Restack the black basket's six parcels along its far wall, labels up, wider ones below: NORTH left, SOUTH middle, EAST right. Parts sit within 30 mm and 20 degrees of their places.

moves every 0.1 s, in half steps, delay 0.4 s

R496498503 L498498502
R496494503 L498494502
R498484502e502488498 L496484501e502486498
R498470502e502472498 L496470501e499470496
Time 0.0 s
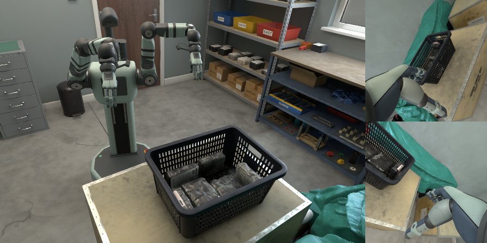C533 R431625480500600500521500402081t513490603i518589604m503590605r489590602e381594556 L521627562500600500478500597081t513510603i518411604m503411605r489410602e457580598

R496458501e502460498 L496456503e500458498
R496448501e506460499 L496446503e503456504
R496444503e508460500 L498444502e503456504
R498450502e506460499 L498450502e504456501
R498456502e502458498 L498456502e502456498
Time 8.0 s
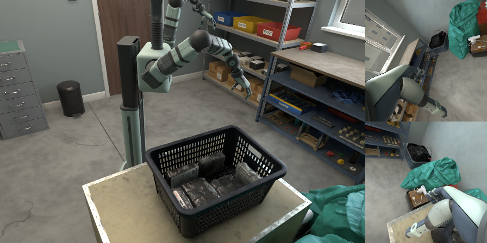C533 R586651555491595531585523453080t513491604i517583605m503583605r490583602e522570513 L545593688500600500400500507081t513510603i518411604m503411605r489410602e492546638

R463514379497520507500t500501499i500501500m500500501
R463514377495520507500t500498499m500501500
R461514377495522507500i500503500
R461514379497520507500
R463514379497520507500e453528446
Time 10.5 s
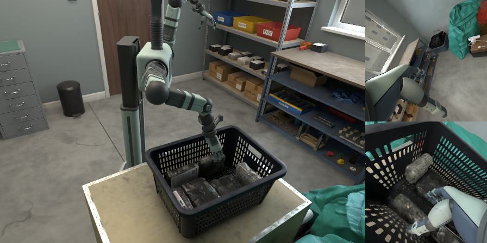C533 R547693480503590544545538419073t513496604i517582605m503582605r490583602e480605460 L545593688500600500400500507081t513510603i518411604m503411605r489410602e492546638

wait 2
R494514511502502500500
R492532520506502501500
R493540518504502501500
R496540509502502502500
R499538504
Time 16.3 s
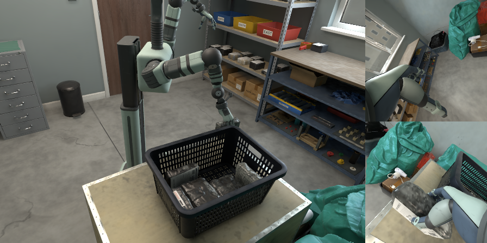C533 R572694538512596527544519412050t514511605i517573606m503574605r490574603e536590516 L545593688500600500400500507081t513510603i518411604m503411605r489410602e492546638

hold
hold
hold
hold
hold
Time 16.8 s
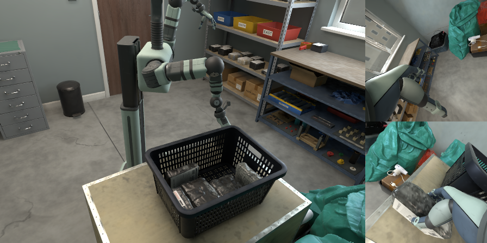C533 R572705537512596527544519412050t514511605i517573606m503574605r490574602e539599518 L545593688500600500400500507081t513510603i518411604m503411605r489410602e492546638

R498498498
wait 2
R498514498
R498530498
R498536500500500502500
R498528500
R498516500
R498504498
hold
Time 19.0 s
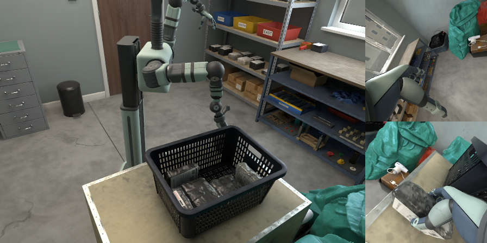C533 R572713537512596527543519412055t514507605i517575606m503575605r490575602e541605520 L545593688500600500400500507081t513510603i518411604m503411605r489410602e492546638

Ri500501500m500501500
R498492498i500499500
R498464498
R498432500498500500500
R494410503492500501500
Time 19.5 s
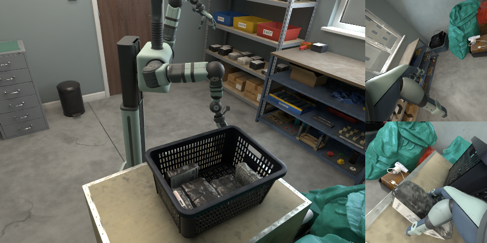C533 R572713537511596527543519412081t513493604i518587605m503586605r489585602e541605520 L545593688500600500400500507081t513510603i518411604m503411605r489410602e492546638

R489402506484498501500e481434518
R484394511472494503500e478430547
R478390514463494507500e471420583
R472390513457492508500e454410612
R466398504459492510500e444418604
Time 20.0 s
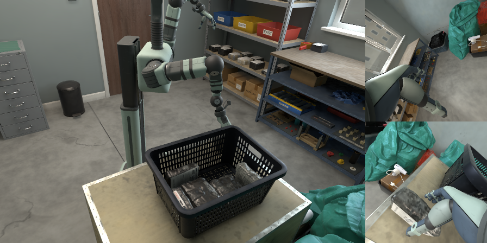C533 R572704537511596526543519412079t513493604i517582606m503585605r489586602e539595519 L545593688500600500400500507081t513510603i518411604m503411605r489410602e492546638

R463420476471496509500
R461446446487500508500
R461474410508502509500
R459494388522504510500
R455506378530506509500
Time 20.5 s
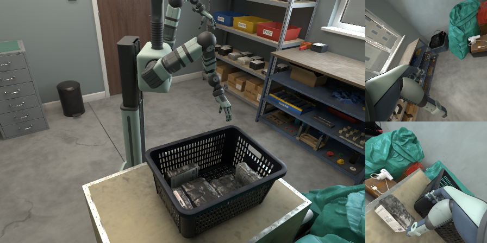C533 R565674539506600494549492413078t513493604i517582606m503585605r489586602e528574539 L545593689500600500400500507081t513510603i518411604m503411605r489410602e492546638

R454510376534506508500
R454510374534506508500e400524313
R454510372534508508500
R451512371534508508500
R455514378534506508500
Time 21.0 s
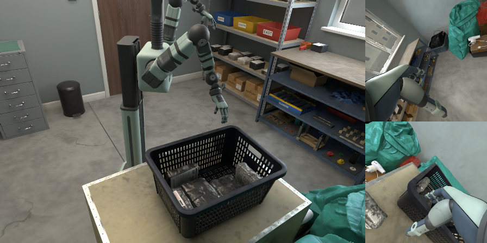C533 R555667517497600502547503412078t513493604i517582606m503585605r489586602e518565515 L545593688500600500400500507081t513510603i518411604m503411605r489410602e492546638

R465512411525504505500
R476508446515502503500
R483502464509502502500
R486504468509502502500e480508492
R486506468509502502500e506450533
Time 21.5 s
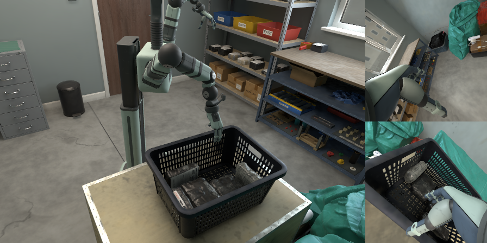C533 R545670489492595530541531414078t513493604i517582606m503585605r489586602e488576474 L545593688500600500400500507081t513510603i518411604m503411605r489410602e492546638

R483504464509502502500e520428551
R471504455509502502500e510448541
R452516440512502500500e495476519
R429532434511502494500e493482516
R411546448502502487500e494482513
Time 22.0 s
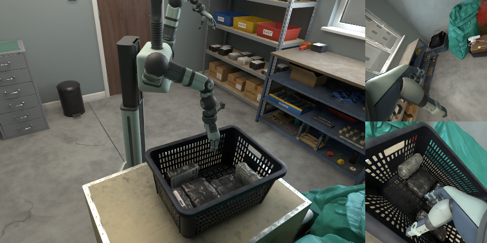C533 R540673476490589544538544419078t513493604i517582606m503585605r489586602e480578470 L545593688500600500400500507081t513510603i518411604m503411605r489410602e492546638

R403554469495502483500e495492507
R404560487488500482500e499504496
R416560495487500484500e507520484
R441554499490500488500e512528477
R465544500495500493500e516530477
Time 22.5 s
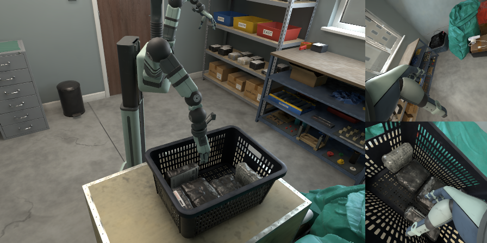C533 R526679461493586551538550422078t513493604i517582606m503585605r489586602e480569477 L545593688500600500400500507081t513510603i518411604m503411605r489410602e492546638

R484530501497500496500e517524485
R494518501e515516491
hold
R500500502
hold
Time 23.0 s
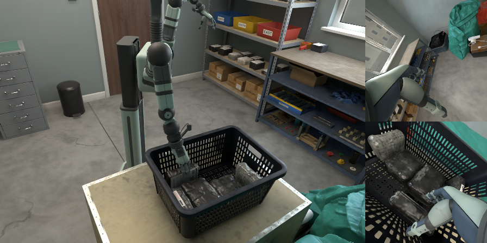C533 R509693459503590544544538419078t513493604i517582606m503585605r489586602e481574474 L545593688500600500400500507081t513510603i518411604m503411605r489410602e492546638

hold
hold
hold
hold
R499498504
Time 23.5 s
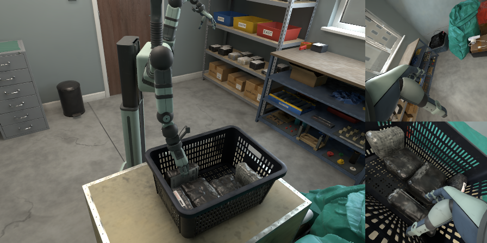C533 R508696459504590543544537418078t513493604i517582606m503585605r489586602e483576473 L545593688500600500400500507081t513510603i518411604m503411605r489410602e492546638

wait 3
R498514509500498500500t500505500i500503499m500497500r500496500e515512495
R497530517t500506500i500501499m500495500r500494500e529526491
R495538517500498500500i500501499e534534487
R498538511t500502500i500501499e530536486
R499536504i500503498e517536483
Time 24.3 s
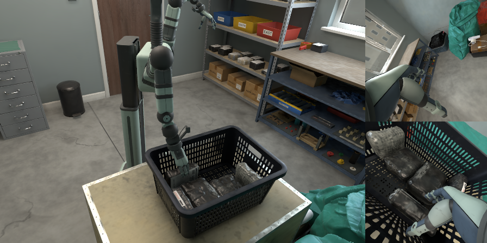C533 R508696459504590543544537418078t513493604i517582606m503585605r489586602e483576473 L545593688500600500400500507081t513510603i518411604m503411605r489410602e492546638

R498536500i500503498
R496536501i500503498
R498534500i501504498
R500520502i501504498
Ri501504498
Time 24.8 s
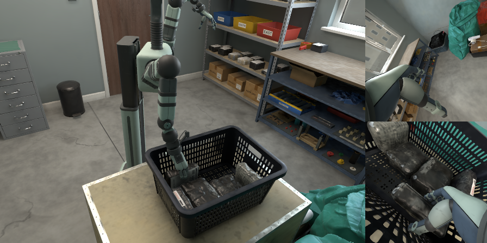C533 R508705462503590543545537419069t513499604i517579607m503581605r489580602e490584470 L545593688500600500400500507081t513510603i518411604m503411605r489410602e492546638

Ri500504498
R498500500t500499500i500504498m500502500
Ri500504498
Ri500504498
Ri500504498
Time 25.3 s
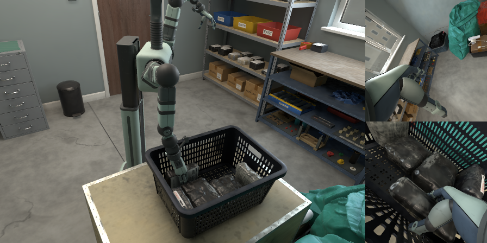C533 R507712462504590543545537419068t513499604i518579607m503579605r489580602e489590466 L545593688500600500400500507081t513510603i518411604m503411605r489410602e492546638

Rt499502500i500505498r500499500
Rt500505500i500504498m500496500r500495500
Rt500506500i500503498m500495500r500494500
Rt500506500i500502498m500495500r500494500
Rt500506500m500495500r500499500
Rt500506500i500503498m500495500
Rt499500500i500504498m500499500
Rt500508500i500503499m500498500
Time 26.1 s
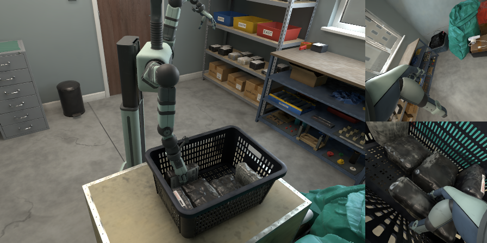C533 R507712461504590543545537419063t513503604i517580607m503577605r490576602e489590466 L545593688500600500400500507081t513510603i518411604m503411605r489410602e492546638

Rt501519498i500497500m500495499r500499500
Rt502529495i500490501m500491499
Rm500489498r500498500
R500478498t501524495i500490500m500485498r500493500
R503448493500500502500
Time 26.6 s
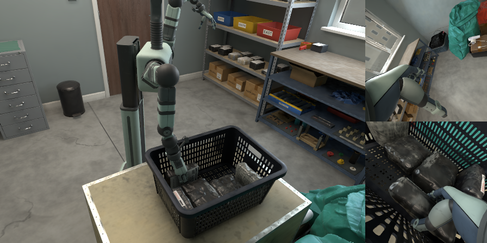C533 R507712462504590543545537419056t513508604i517579607m503575605r489575602e489590466 L545593688500600500400500507081t513510603i518411604m503411605r489410602e492546638

R504416491499502504500i500491500m501487498r500494500
R502392491497502505500t501524494i500492500r500496500
R501378494495502507500e535406589
R501372494496504509500e531410602
R501372494496504511500e535422611
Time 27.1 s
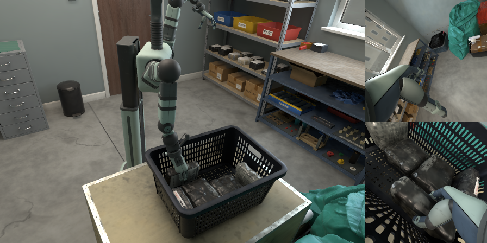C533 R508705460503590543544538419048t514513604i517574608m503573605r489573602e490586469 L545593687500600500400500507081t513510603i518411604m503411605r489410602e492546638

R502370491496504509500e523434612
R498372490496504509500e525450609
R496374491496504509500e513460601
R481388485493510507500e505472580
R463406478491518506500t499524494i500492500r501497500e505484558
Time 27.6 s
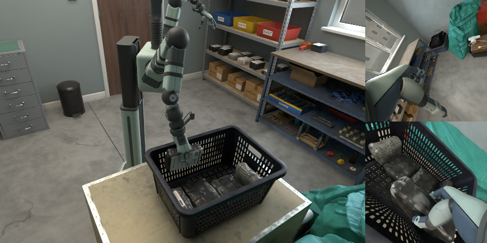C533 R508675458497592540539538416048t514513604i517574608m503573605r489573602e497563492 L545593688500600500400500507081t513510603i518411604m503411605r489410602e492546638

R437434467486526503500e498492531
R415458459484534501500e493496507
R397478452481540497500r500495500e497504484
R387490450479544498500
R383494449479546496500e488508459
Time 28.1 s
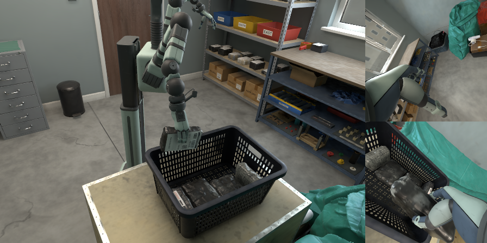C533 R504647453495594534528534410048t513513604i517574608m503573605r490573602e500553515 L545593688500600500400500507081t513510603i518411604m503411605r489410602e492546638

R381494449479548496500e489512451
R383496449477548496500e482512448
R387500452477546496500e476512446
R400514456483540495500e484526434
R415534461487534496500
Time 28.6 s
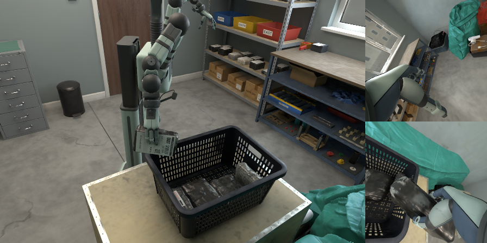C533 R477643440508598517492518402048t513513604i517574608m503573605r490573602e498553511 L545593688500600500400500507081t513510603i518411604m503411605r489410602e492546638

R441562468493526493500e487548421
R463586476499520492500i500493500m500489498r500497500e483556418
R478606482504514491500e477562419
R489616484506508489500e479576419
R492620487506506489500e473582424
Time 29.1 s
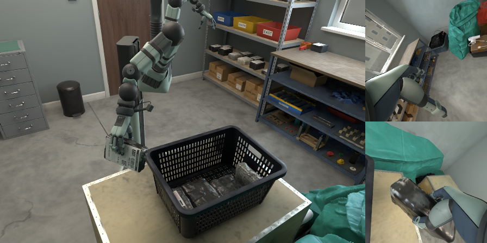C533 R452648427514599498458504410048t513513604i517574608m503573605r490573602e493559495 L545593688500600500400500507081t513510603i518411604m503411605r489410602e492546638

R490620488506506489500
R494616489504506489500
R495608493504506491500
R497590496
R498568498
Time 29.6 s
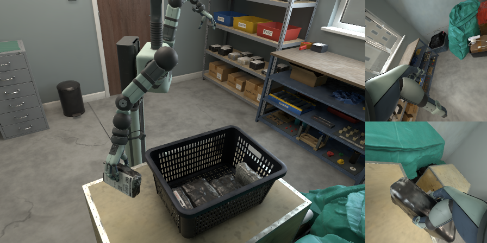C533 R448675423522598500450512414048t513513604i517574608m503573605r489573602e488577474 L545593688500600500400500507081t513510603i518411604m503411605r489410602e492546638

R498542500
R498524502
R498510502
hold
hold
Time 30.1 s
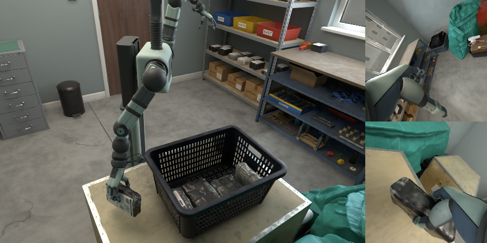C533 R447701420528596503448518417048t512513604i517574608m503573605r489573602e478593463 L545593688500600500400500507081t513510603i518411604m503411605r489410602e492546638

R498514500504500497500
R498532500507500495500
R498540500507500495500e492538489
R498532500505500495500
R496516501
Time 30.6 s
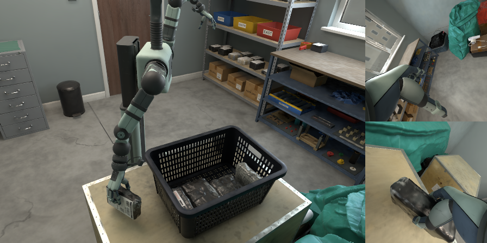C533 R447705420528596503448518417048t512513604i517574608m503573605r489573602e476596462 L545593688500600500400500507081t513510603i518411604m503411605r489410602e492546638

R498502502
Rt502524494i500494500r500495500
hold
R498500502t501519497i500496500m500491499r500497500
Rt500506500i500499501m500497500r500499500
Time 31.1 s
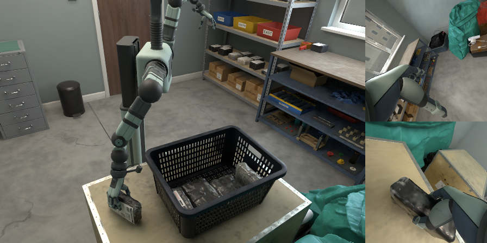C533 R447713420531595508448524418047t512513604i517574608m503573605r489573602e474603459 L545593688500600500400500507081t513510603i518411604m503411605r489410602e492546638

Rt499500500i500501500m500501500r500501500
R500500502t499500500r500501500
Rt499500500i500501500m500501500r500501500
Rt499499500i500501500m500501500r500502500
Rt500497500i500503499m500503500r500504500
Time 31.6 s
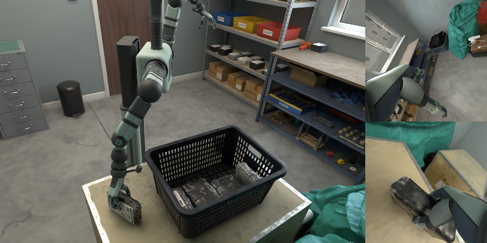C533 R447713420531595507448524418049t513512604i517574608m503573606r489573602e474603459 L545593688500600500400500507081t513510603i518411604m503411605r489410602e492546638

Rt500491500i500511497m500506500r500507500
Rt500485500i500516495m500509500r500509500
Rt500483499i501522491m500510500r500508500
Rt500487499i501519491m501509500r500507500
Ri501514492r500506500
Ri500510493
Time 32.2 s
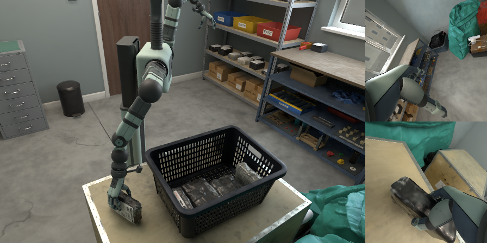C533 R447713420531595507448524418057t513508604i517577607m503578605r489578602e474604459 L545593688500600500400500507081t513510603i518411604m503411605r489410602e492546638

Ri500506496
Ri500503497
Ri501501498
R498492502i501501499
R498464502i500501499
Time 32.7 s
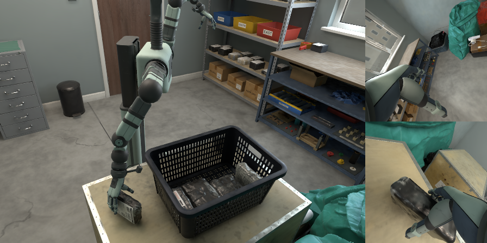C533 R447713420531595507448524418081t513490603i517599600m504589606r489590602e474604459 L545593688500600500400500507081t513510603i518411604m503411605r489410602e492546638

R500432502500498502500i500500499
R507416507501490504500i500500499
R514414510501478508500i500500499
R523416512504464511500i500499500
R531418514507452515500i500499500
R538420517508442519500i500499500
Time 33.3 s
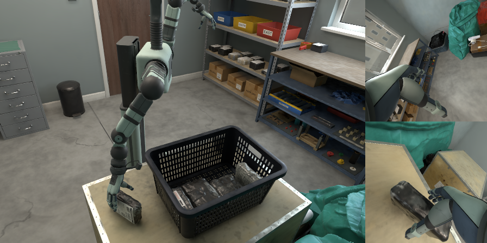C533 R447707420531595508448523418081t512489603i518597601m504589606r489590602e477599461 L544593688500600500400500507081t513510603i518411604m503411605r489410602e492546638

R542420519506434521500i501500500
R545422522506432523500i501500500
R547426524506432523500i501500500
R553440523504434524500i500499500
R559454523502434524500
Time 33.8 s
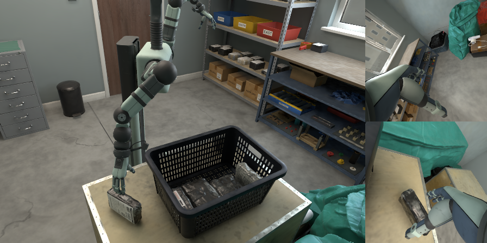C533 R453685423515597519477522405081t513490603i517591603m504589606r489590602e488587468 L545593688500600500400500507081t513510603i518411604m503411605r489410602e492546638

R568472526499434527500
R574486527495434529500i500503499
R579496528493436530500
R580500528491436528500
R581504530491436528500
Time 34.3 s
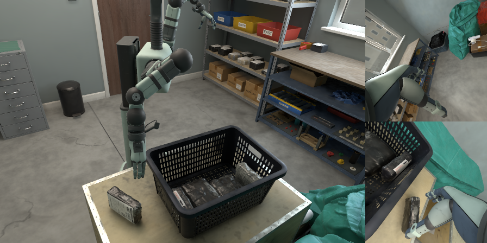C533 R466669429481596522529527408081t513490603i518586605m504589606r489590602e503579479 L545593688500600500400500507081t513510603i518411604m503411605r489410602e492546638

R579504530491436528500
R577506530491436528500
R573506529493436528500
R566510526495434527500
R555514522497436527500
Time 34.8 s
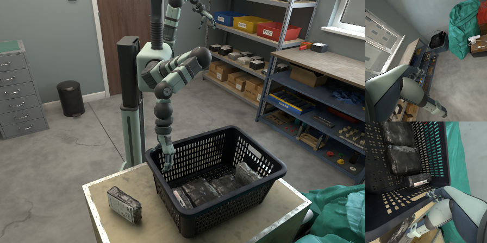C533 R485667434451587495568535436081t513490603i518588605m504589606r489590602e523582496 L545593688500600500400500507081t513510603i518411604m503411605r489410602e492546638

R540520519501436528500e525534536
R527524515503438528500e521534523
R519528513505436528500e514530512
R512528512507436527500e511526504
R510528510507436525500
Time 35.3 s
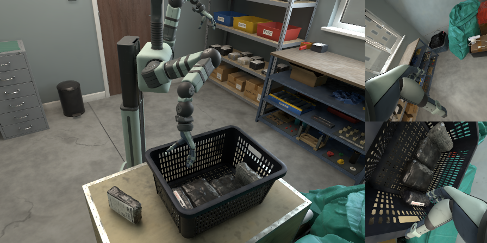C533 R502668440444573462583550475081t513490603i518588605m504589606r489590602e535589514 L545593688500600500400500507081t513510603i518411604m503411605r489410602e492546638

R510528510506436523500
R510530510506436523500
R510528508506434523500
R510528508506434521500
R508528509506434519500
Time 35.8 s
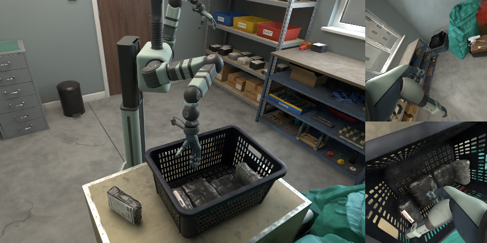C533 R509675443459562433566571526081t513490603i518588605m504589606r489590602e538596517 L545593688500600500400500507081t513510603i518411604m503411605r489410602e492546638

R508528509505432517500e504530491
R507528507505432515500e504532489
R509528506505434515500
R509526506505436513500
R507522505504444511500
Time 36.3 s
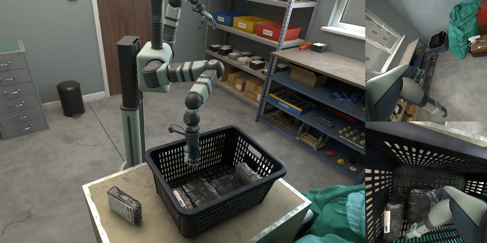C533 R513683445491561421525578558081t513490603i518588605m504589606r489590602e540602516 L545593688500600500400500507081t513510603i518411604m503411605r489410602e492546638

R505516503503456507500
R502510502503470504500
R500506502500482502500
R498502500500492502500
hold
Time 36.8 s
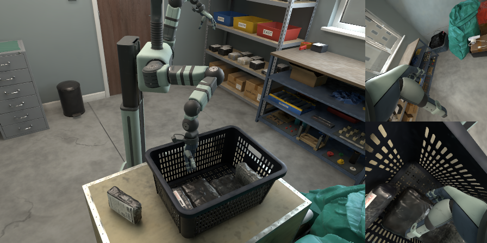C533 R517690446524565428483576563081t513490603i518588605m504589606r489590602e540609512 L545593688500600500400500507081t513510603i518411604m503411605r489410602e492546638

R498498500500500500500
hold
hold
hold
hold
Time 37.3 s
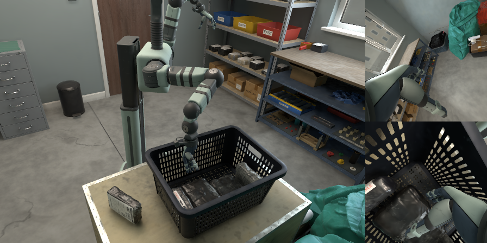C533 R518692447535567435468574559081t513490603i518588605m504589606r489590602e540610511 L545593688500600500400500507081t513510603i518411604m503411605r489410602e492546638

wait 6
Rt500498499
Rt499490496
Rt499486494
Rt499488494
Rt499491495
hold
hold
hold
hold
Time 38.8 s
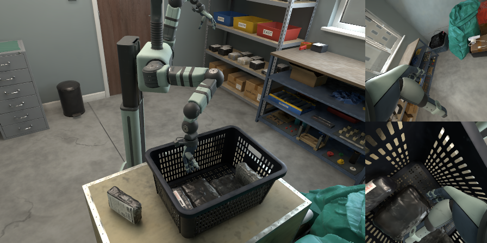C533 R518692447535567435468574559081t512482600i518588605m504589606r489590602e540610511 L545593688500600500400500507081t513510603i518411604m503411605r489410602e492546638

R496536503
R494570503
R494588503
R494586503e499564496
R494578503e495564497
R496566499
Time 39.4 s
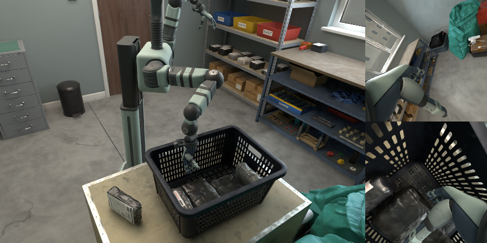C533 R518697447535567435468574559081t511475596i518588605m504589606r489590602e540612511 L545593688500600500400500507081t513510603i518411604m503411605r489410602e492546638

R501548494
R506532489498500498500
R509516484495500497500
R509504482495500497500
R510500478493500497500
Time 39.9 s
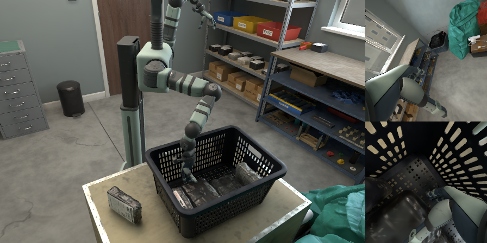C533 R517717447535567435468574559081t511475596i518588605m504589606r489590602e539627509 L545593688500600500400500507081t513510603i518411604m503411605r489410602e492546638

R512500475493500495500
R512500475493500495500
R513500473491500496500
R512502477491500496500
R509500482
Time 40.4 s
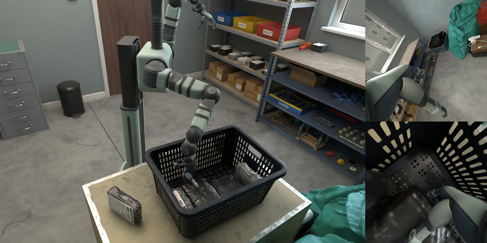C533 R519719443536564432470577556081t511475596i518588605m504588606r489590602e538630507 L545593688500600500400500507081t513510603i518411604m503411605r489410602e492546638

R506490489
R503478493
R499466496
R496458501496500499500
R495446505493500497500
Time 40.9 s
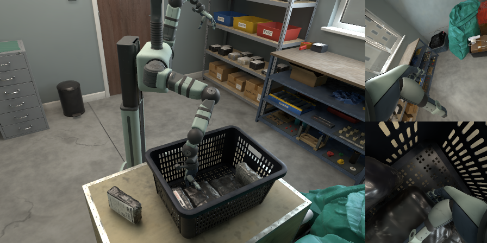C533 R522719438538560429472580553081t511475596i518589604m504589606r489590602e538631506 L545593689500600500400500507081t513510603i518411604m503411605r489410602e492546638

R495434505491498496500
R496428501489498494500i500499500m500497500
R499428496489500494500
R504430489489500494500i500499500
R508430480486500492500i501500500
